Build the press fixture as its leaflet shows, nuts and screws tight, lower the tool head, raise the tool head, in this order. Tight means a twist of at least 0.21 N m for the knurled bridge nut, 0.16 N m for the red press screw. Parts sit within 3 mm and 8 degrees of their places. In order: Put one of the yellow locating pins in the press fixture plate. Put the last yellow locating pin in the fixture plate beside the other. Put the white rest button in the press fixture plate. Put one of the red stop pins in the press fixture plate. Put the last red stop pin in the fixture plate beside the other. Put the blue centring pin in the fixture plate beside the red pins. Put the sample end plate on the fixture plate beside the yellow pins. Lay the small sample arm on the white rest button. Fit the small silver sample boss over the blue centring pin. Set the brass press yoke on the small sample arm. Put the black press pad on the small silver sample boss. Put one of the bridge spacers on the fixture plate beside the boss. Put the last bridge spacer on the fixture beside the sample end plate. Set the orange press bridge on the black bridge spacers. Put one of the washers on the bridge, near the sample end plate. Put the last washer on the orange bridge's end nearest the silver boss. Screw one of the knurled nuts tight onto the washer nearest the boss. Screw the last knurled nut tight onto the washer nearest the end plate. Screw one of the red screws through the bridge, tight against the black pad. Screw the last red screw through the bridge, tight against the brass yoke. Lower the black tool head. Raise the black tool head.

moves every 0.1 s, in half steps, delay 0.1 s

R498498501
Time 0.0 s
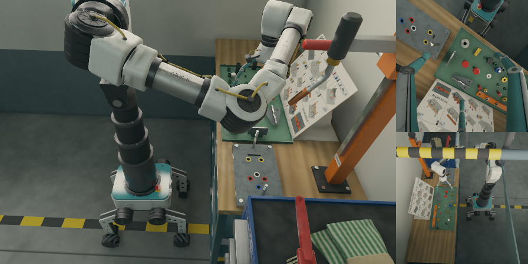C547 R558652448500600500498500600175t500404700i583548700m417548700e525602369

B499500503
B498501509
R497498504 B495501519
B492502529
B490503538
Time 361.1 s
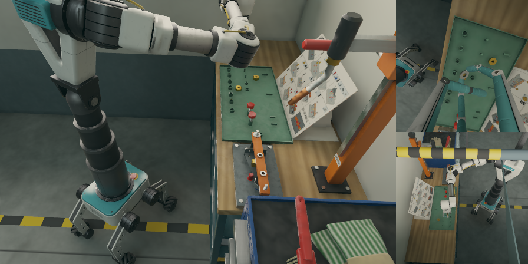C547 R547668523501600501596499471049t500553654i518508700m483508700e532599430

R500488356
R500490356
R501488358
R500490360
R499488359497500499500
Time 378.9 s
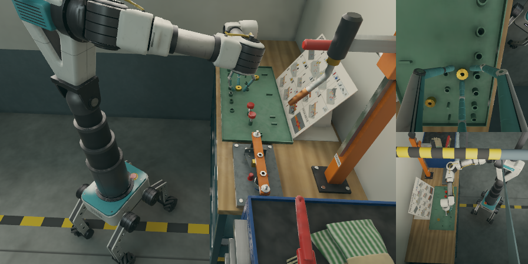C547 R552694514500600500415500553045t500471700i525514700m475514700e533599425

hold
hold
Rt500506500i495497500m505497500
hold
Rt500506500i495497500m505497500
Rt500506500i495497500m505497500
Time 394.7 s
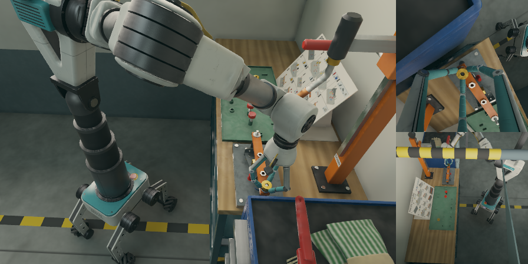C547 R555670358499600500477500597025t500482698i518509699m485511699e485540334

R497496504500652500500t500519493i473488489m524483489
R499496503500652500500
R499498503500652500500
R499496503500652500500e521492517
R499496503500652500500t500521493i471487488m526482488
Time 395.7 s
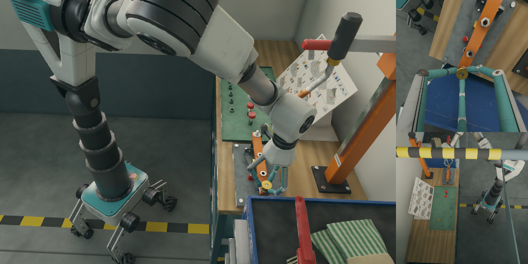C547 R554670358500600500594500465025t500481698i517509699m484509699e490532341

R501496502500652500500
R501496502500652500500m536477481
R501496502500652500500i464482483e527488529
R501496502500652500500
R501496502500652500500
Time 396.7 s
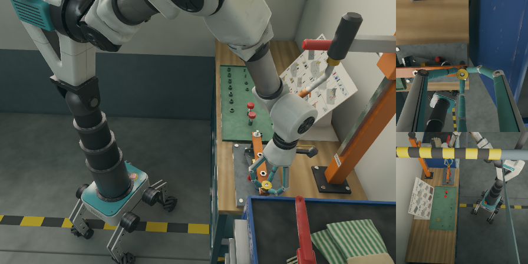C547 R554671359500600501441500419024t500482698i517510699m484510699e498523353

hold
hold
hold
R500496500500496500500t500514496i481490493m520488492
R500496500500490500500t500501500i500500501m500500501
R500496500500468500500t500499500i501500500m499500500
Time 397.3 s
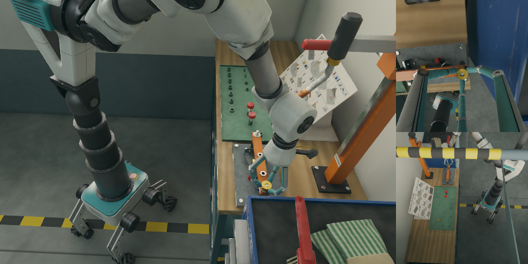C547 R554671359500600500440500420025t500482698i517510699m483510699e498523354

R500496500500444500500t500498500i501500500m499500500
R498498501500410500500t500498499i502500499m500500499
R498498501499382498500t500498499m500501499
R496498502499364498500t500495500i504503500m497504499e477538456
R498498501502356499500t500495502m496504500
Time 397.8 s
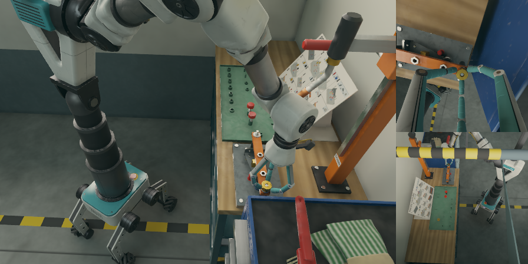C547 R555670359500600500490500401032t500478698i520511699m480511699e495526348

R496498502500354500500i503502501
R497498499500352500500t500498501m499500501
R496498502500352500500
R496498502500352500500
R496498502500352500500
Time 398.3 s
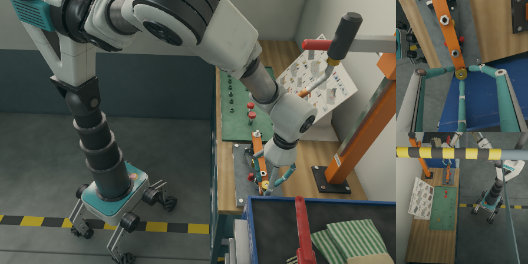C547 R555670359500600500581500441041t500473699i523514700m476514700e490532341

R498498501500352500500
R499498503500352500500
R498498501500354500500
R496498502500354500500e492530479
R498496501499352498500
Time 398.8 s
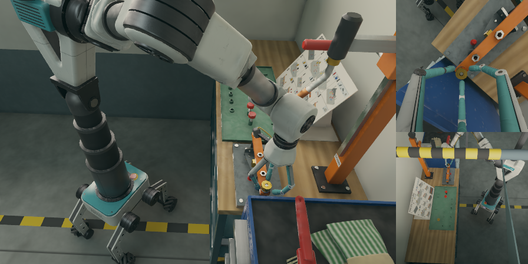C547 R555670359500600500591500541041t500473699i523514700m476514700e487536337

R499496503499352498500
R498498501500352500500
R497498504500352500500e496528486
R496498502500352500500
R498498501500352500500
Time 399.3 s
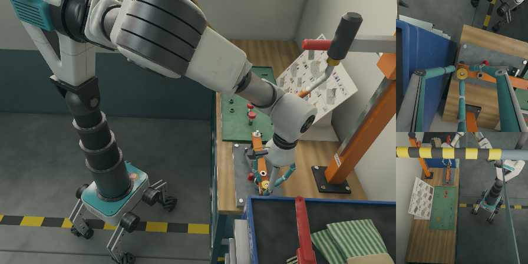C547 R555670359500600501510499600041t500473699i523514700m476514700e485540334

R498496501499354498500
R499498503499354498500e500524491
R499498503500352500500
R496498502500352500500
R498498501500352500500
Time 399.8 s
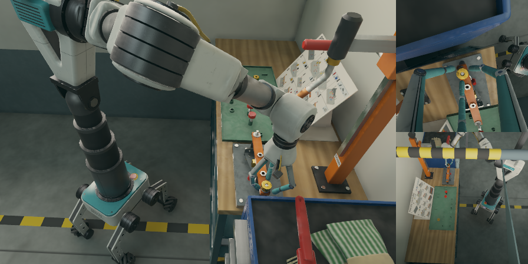C547 R555670359500600500418500558041t500473699i523514700m476514700e483543332

R499498503500352500500e498522492
R499496503499360498500
R498496501499400498500
R496498502500444500500
hold
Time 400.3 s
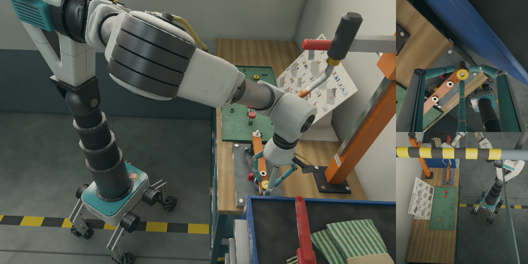C547 R555670358500600500405500470041t500473699i523514700m476514700e482545331

R499498503
hold
hold
Rt500505500i495497500m505497500
R499498503500502500500
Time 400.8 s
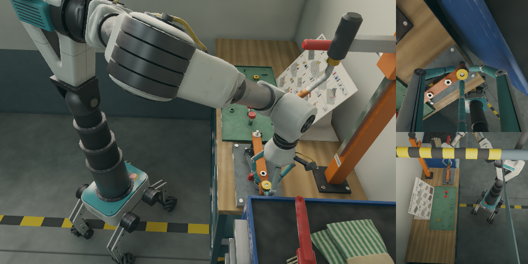C547 R555670359500600500406500465039t500474699i522513700m477513700e482545331

R498498501500504500500t500505500i495497500m505497500
R498498501500508500500t500505500i495497500m505497500
R498498501500512500500t500505500i495497500m505497500
R499498503500524500500t500505500i499500499m501500499
R499498503500560500500t500506498i491495497m510495497
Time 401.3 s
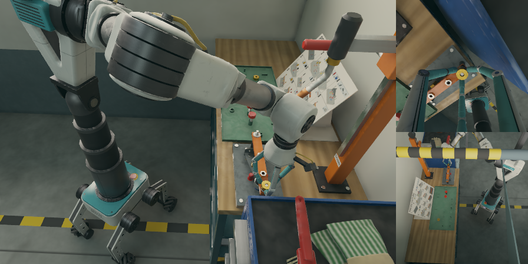C547 R555670358500600501404500472028t500481700i518510700m482511700e482545331

R499498503500602500500t500517494i476487490m524486490e509500505
R496498502500632500500t500527489i462479482m535477483
R496496502500646500500t500529488i460479480m537476481
R498496501498650501500t500528488e513494509
R497496504498652501500i460480480m536476481
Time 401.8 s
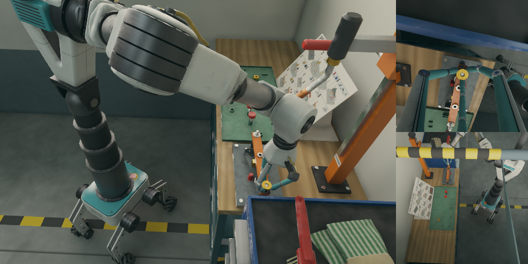C547 R555671358500600501416500554024t500483699i517509700m484511699e483543332

R497496504500652500500
R497496504500652500500
R499496503500652500500e516494510
R499496503500652500500
R500496504500652500500
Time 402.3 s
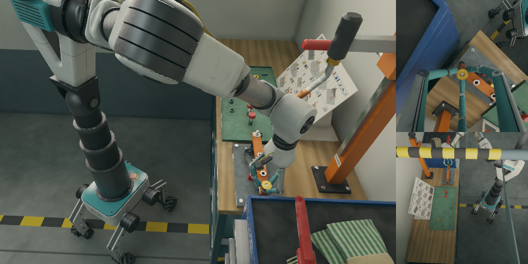C547 R554671358500600501508499600024t500482698i517509699m484510699e485540334

R500496504500652500500i460481480e518492514
R500496504500654500500
R502496504500654500500
R501496502500652500500e521492517
R501496502500652500500
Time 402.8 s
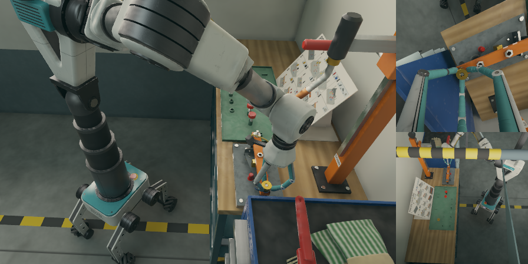C547 R554671358500600501592500539024t500482698i517509699m484509699e487536337

R501496502500652500500
R501496502500652500500i460482481m536477481e522490518
R503496501500652500500
R503496501500654500500
R502496499500654500500i463481481m538479481
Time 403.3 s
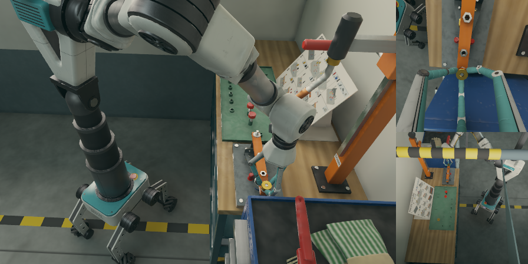C547 R554671359500600501578500437024t500482698i515510699m482508699e490532341

R500496500500652500500e524486526
R500496500500652500500i464479482m539480481
R500496500500652500500
R500496500500652500500
R498496501500644500500e527486534
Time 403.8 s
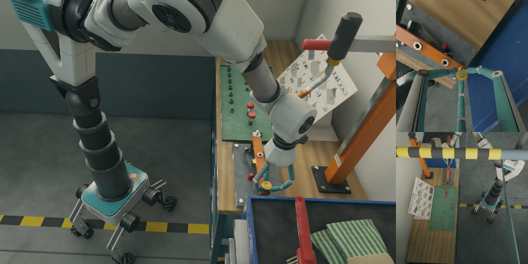C547 R555671359500600500481500402024t500482698i515510699m482508699e495527348

R498496501499604498500i464479482m540480481
R498496501499558498500
hold
hold
R498496501500502500500
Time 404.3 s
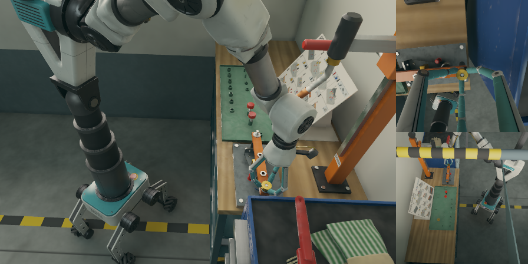C547 R555671359500600500439500421024t500482698i515510699m482509699e497524352

Ri464478481
hold
hold
R498494501500496500500t500514495i481488492m521490492
R498494501500490500500t500501500i500500501m500500501
R498496501499470498500t500499500i501501500m499500500
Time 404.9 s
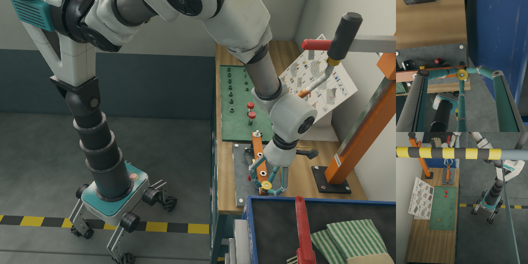C547 R555671359500600500440500420026t500482698i516510699m481510700e497524352

R498496501499446498500t500498500i501500500m499501500
R498498501500410500500i502500499m500501499
R498498501500382500500t500498500i502500500m500502500
R496498500500362500500t500494500i506503500m497504499
R496498500500356500500t500493501
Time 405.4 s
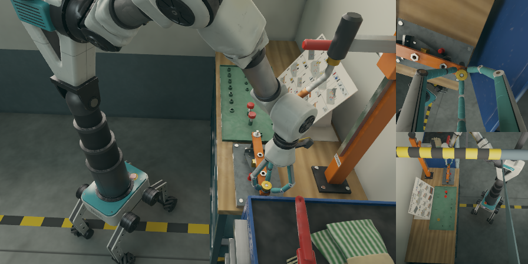C547 R555671358500600500499500400034t500477698i519512700m478512700e494527347

R496498502500352500500t500495501i504502500m498502500e482538462
R496498502500352500500t500499501
R499498503500352500500
R496498502500352500500
R497498504498352501500
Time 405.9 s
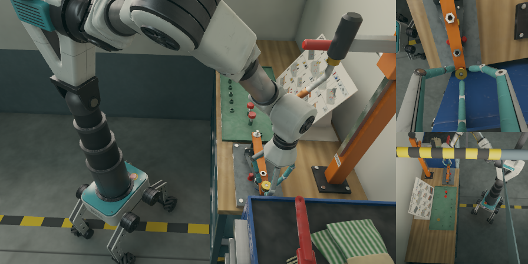C547 R555671358500600500586500450041t500473700i523514700m476514700e490532341

R499498503500352500500
R498498501500352500500e492532479
R498498501500352500500
R498498501499350498500
R496498502499350498500
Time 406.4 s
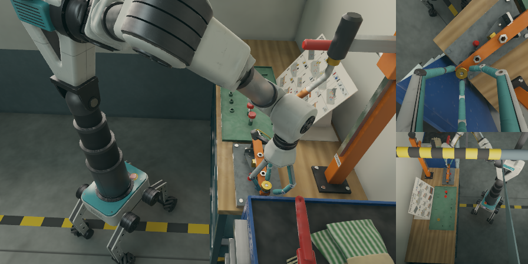C547 R555671358500600501586499551041t500473700i523514700m476514700e487537337

R496498502497352499500e496526486
R498498501498352501500
R499498503498352501500
R499496503500352500500
R499496503500352500500e497524488
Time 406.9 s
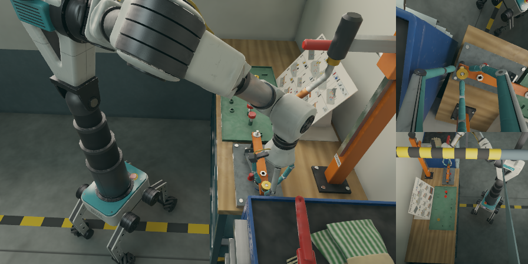C547 R555671358500600500498500600041t500473700i523514700m476514700e485540334

R498496501500352500500
R498498501500350500500
R498498501500350500500
R496498502499352498500
R496498502499352498500e499518494
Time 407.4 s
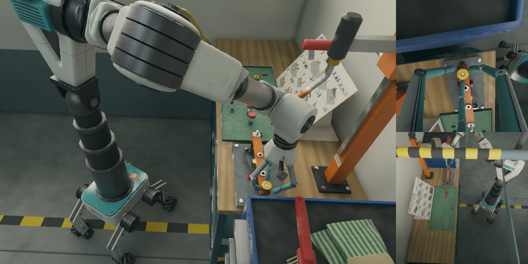C547 R555671358500600500412500547041t500473700i523514700m476514700e483543332

R496498502499352498500
R499498503500358500500e501522493
R499498503500398500500
R499498503500444500500
hold
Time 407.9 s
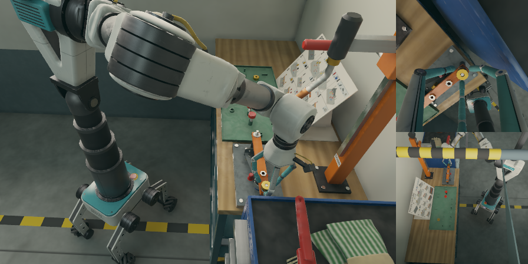C547 R555671358500600501406500465041t500473700i523514700m476514700e482545331

hold
hold
hold
Rt500505500i496497500m505497500
R499496503500502500500
R499496503500504500500t500505500i496497500m505497500
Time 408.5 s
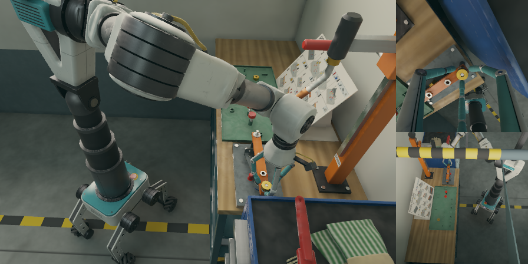C547 R555671359500600501407500463034t500477700i520512700m480512700e482545331

R498496501500506500500t500505500i496497500m505497500
R498498501500512500500t500505500i496497500m505497500
R498498501500522500500t500505500i499500500m501499499
R498498501500560500500t500506498i492496497m510494496
R498498501498602501500t500517493i477488491m524486490e512500506
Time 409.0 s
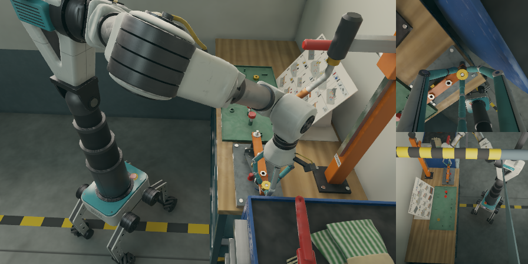C547 R555671359500600501403500477028t500481700i518510700m482511700e482545331

R498498501498634501500t500528488i464480483m536478482
R499498503500646500500t500530487i462480481m538477480
R499496503500652500500t500525490i466482484m534479484e513496509
R497496504499652498500t500519494i473486489m526482489
R497496504500652500500
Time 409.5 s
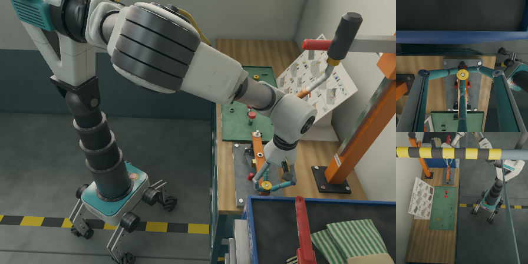C547 R555671358500600500428500569025t500483698i518509699m484511699e484543332

R497496504500652500500i472486488e513494509
R499496503500654500500t500520493
R499496503500654500500t500522492i470486487m527481488
R499498503500654500500t500525490i466485485m530479485e517494512
R500498504499654498500t500527489i463483483m534477483
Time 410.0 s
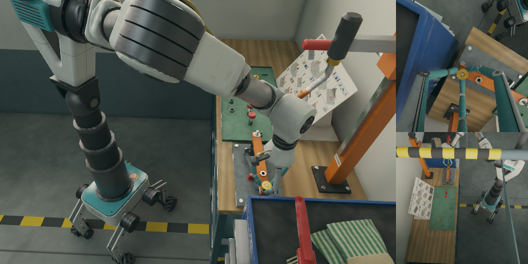C547 R554671358500600500528500596025t500482699i517509699m484510699e485539335

R502496504499652498500t500529488i461482481m536476481
R502496504500652500500e517494512
R502496504500652500500m536477482
R503496501500654500500
R503496501499654498500
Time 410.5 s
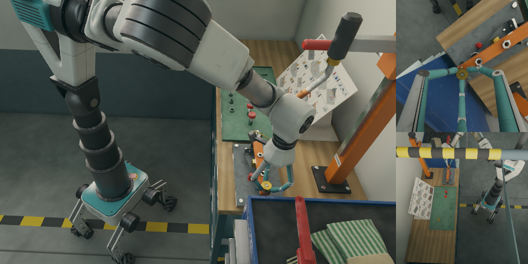C547 R554671358500600500598500520024t500482699i517509699m484510699e488536338

R503496501499654498500e519488517
R503496501499652498500
R502496499499652498500
R502496499499654498500
R502496499499654498500
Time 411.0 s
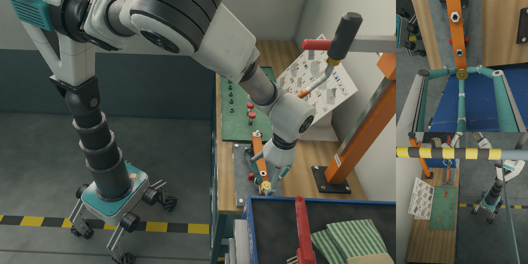C547 R554671359500600500563500422024t500482699i516509699m483509699e491531342

R502496499499654498500e523488525
R501496497499652498500i464481482
R499496498499652498500
R499496498499646498500
R499496498499606498500
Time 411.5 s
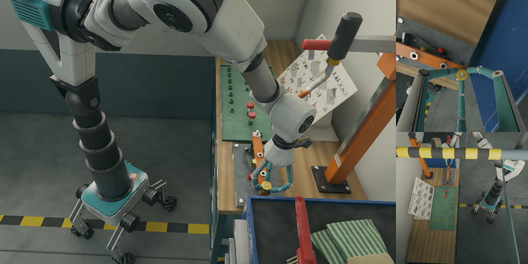C547 R555671359500600500461500408024t500483698i515510699m482509699e495527348

Ri465479482m538479481
R497496499500522500500
hold
R497496499500502500500
hold
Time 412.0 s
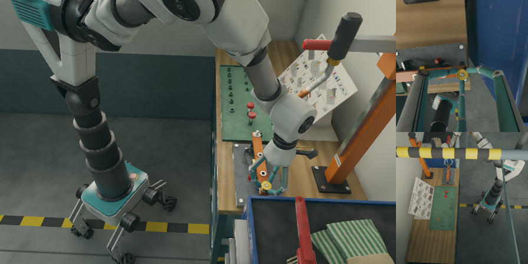C547 R555671359500600500439499421024t500483698i516510699m483510699e497525350

R497496499499498498500t500514496i481489493m520489493
R497496499499494498500t500499500i499500500m500500501
R497496499500480500500i501500500m499500500
R498496501500460500500t500499500i501501500m499501500
R498498501500428500500t500499499i502501499m499501499
R498498501500394500500t500498500i502501500m499502500
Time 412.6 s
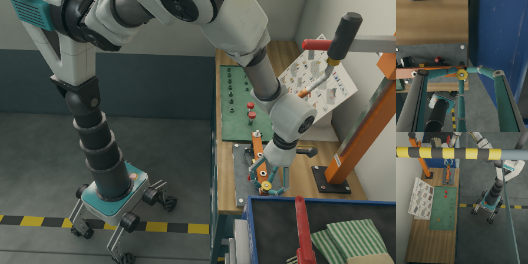C547 R555671358500600500451500413030t500480699i517511699m479510700e496526349

R496498502500370500500t500494500i505502500m497504499
R496498502500358500500t500493501i505502501
R496498502500354500500t500495501m498502500e484538466
R498498501500352500500t500499500m499500500
R499498503500352500500t500501500
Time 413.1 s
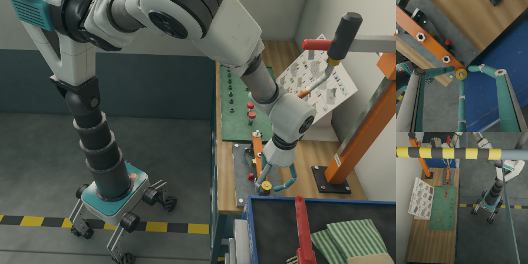C547 R555671358500600500541500409042t500472699i523513700m476514699e491531343

R497498504501350502500
R497498504498350501500
R498498501498350501500
R496498502498352501500e492532479
R498496501500352500500
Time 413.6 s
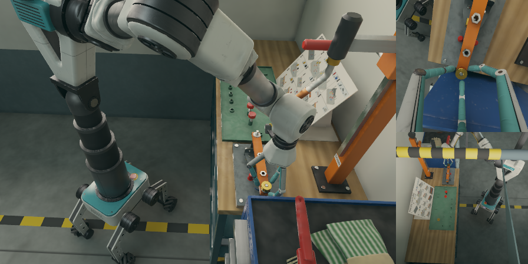C547 R555671358500600499600500491041t500473699i523513700m476514699e488535338

R499498503501352502500
R498498501500350500500
R498498501498350501500
R496498502500350500500e498526487
R498496501498352501500
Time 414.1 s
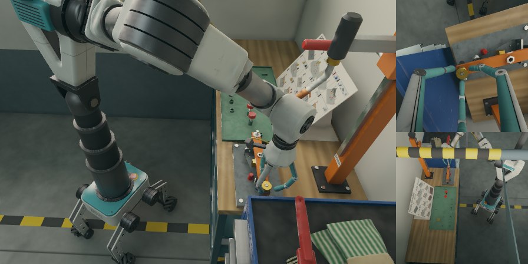C547 R555671358500600500556500583041t500473699i523513700m476514699e486539335

R498496501500352500500
R498498501498352501500e500524491
R497498504500350500500
R497498504500350500500
R498498501500350500500
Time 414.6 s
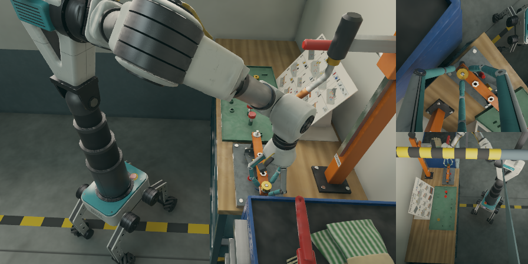C547 R555671358500600500455500590041t500473699i523513700m476514699e484542333

R499498503498352501500e501522493
R498498501498352501500
R499496503500352500500
R498496501500350500500
R499496503500376500500
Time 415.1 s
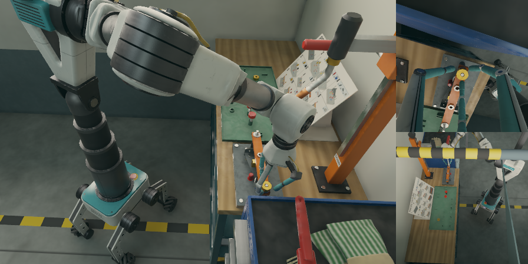C547 R555671358500600500400500505041t500473699i523513700m476514699e483544331

R499498503500422500500
R499498503500464500500
hold
hold
hold
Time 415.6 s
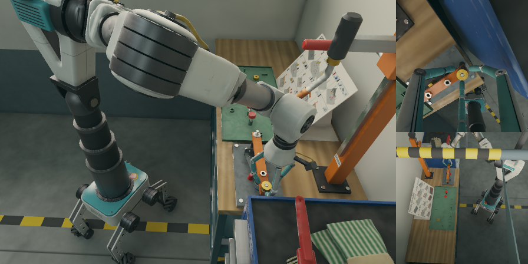C547 R555671358500600500408500461041t500473699i523513700m476514699e483545331

Rt500502500i497499500m502499500
R496498502500502500500t500504500i495498500m504498500
R496498502500504500500t500504500i496497500
R496498502500506500500t500504500i496497500m504498500e506512499
R498498501500512500500t500504500i496497500m504498500e506512499
R499498503500522500500t500504500i495498500m504498500
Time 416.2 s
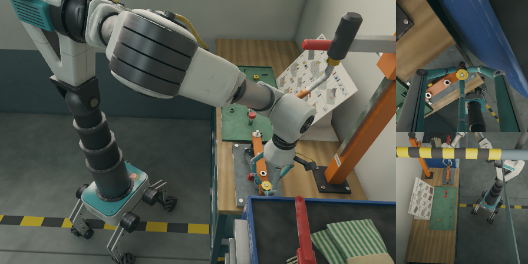C547 R554671358500600500407500463030t500478699i518510700m481511699e482545331

R498498501500560500500t500504500i499500500m499500500
R499498503500600500500t500505498i492496497m507495497e512500506
R498498501500632500500t500516495i477488491m521486492
R499498503500644500500t500526490i464481483m534479484
R499496503499648498500t500528488i461479480m537478482e513496509
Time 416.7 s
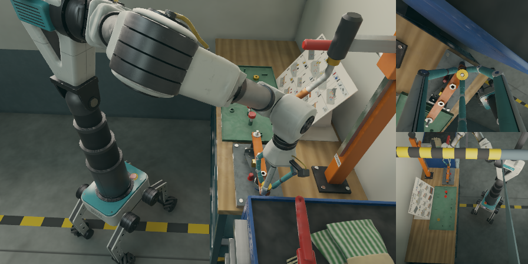C547 R555671358500600500402500520026t500482699i517509699m483511699e483544332

R499496503499650498500m536478482
R499496503500650500500t500527489
R499496503500652500500e515498508
R499496503500650500500i460480480m535477482
R499496503499650498500i461481481
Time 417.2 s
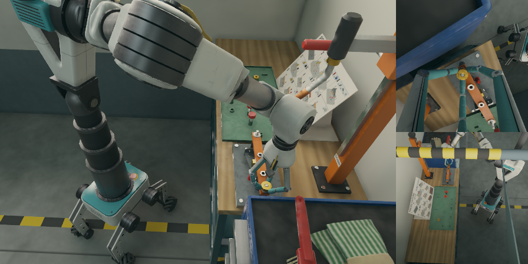C547 R554671358500600500470500595025t500483698i517508699m484511699e485541333

R499496503499650498500
R500496504499652498500e517494512
R502496504500652500500
R501496502500650500500i460481480m534477483
R501496502500650500500
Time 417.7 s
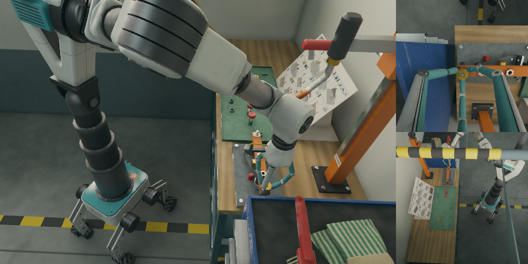C547 R554671358500600500569500572025t500482698i517508699m484511699e486538336

R501496502499650498500e518490516
R501496502499652498500
R500496500499652498500
R500496500500650500500
R502496499500648500500e520492519
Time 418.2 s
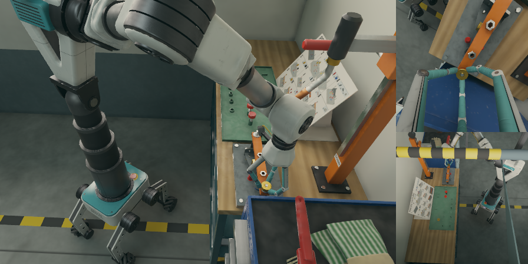C547 R554672359500600500596500474025t500482698i517508699m484510699e489534340

R502496499500636500500i460483481
R500496500500620500500
R502496499499596498500i458486481m531474483
R499496498498574501500i458490481m530470482
R499496498498546501500i457494482m528466482
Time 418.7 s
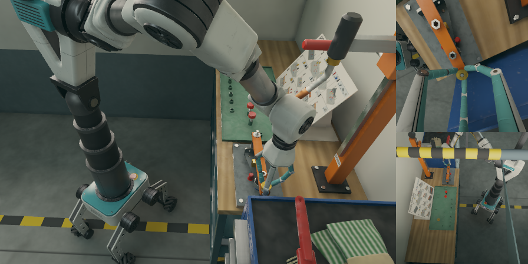C547 R554672359500600500543500410024t500482698i517501698m488517698e492531343

Ri457497482m526463482
R498496496499510498500i456499482m525461482
Ri456500482m524460482
hold
R496496497t501527490i456501482m524458481
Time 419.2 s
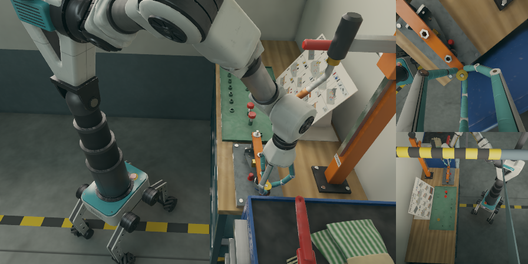C547 R555672359500600500529500404024t500482698i516501698m487516699e492530344

Rt501527490i456502482m524458481
Rt500514495i477498492m515479492
R496498502500500500500t500501500i500499500m501501500
R496496502t500499500i501500500m500501500
Rt500499500i501501500m499501500
